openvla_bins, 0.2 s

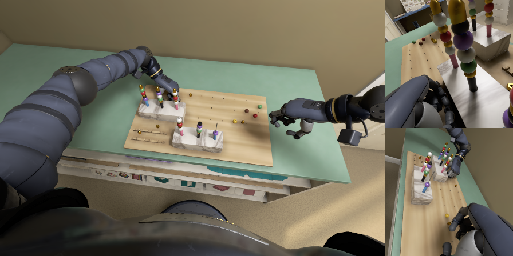R 269 7 513, -5 54 84, -74 -59 34, 11, tips 17 29 106, 17 66 108, 6 44 74, -10 40 66, -21 39 59. L -102 -100 757, -7 74 67, -98 -19 11, 2, tips 18 -34 106, 19 -57 107, 7 -43 72, -10 -40 64, -21 -39 58. Base. Head 8 60. Camera 608, 0 -50 -86

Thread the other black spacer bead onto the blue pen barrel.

128 128 128 128 128 128 28 128 128 128 128 128 128 128 128 128 128 128 128 128 128 128 128 123 119 128 128 128 0 127 129 129 128 127 129 128 128 127 128 128 127 128 127 127 128 128 128 128 128
